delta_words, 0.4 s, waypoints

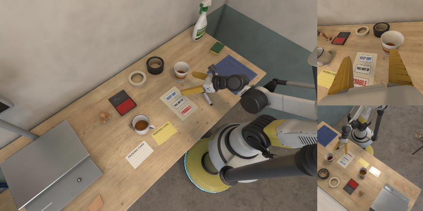R 151 713 498, -69 60 40, 51 1 86, 111. Camera 842, 0 89 45, 100 0 0

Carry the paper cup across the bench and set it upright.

R right 54 down 11 away 64 cw 11
